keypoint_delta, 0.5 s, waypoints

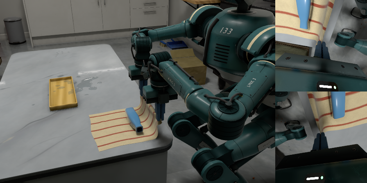R 13 509 1016, 0 100 0, -96 0 -28, 2. L 69 510 823, 1 100 0, 96 -1 27, 2. Base. Camera 589, -1 44 90, 100 2 0

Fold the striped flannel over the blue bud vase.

R426489477504500500496499498 L424488482505501501496501498 B500500500
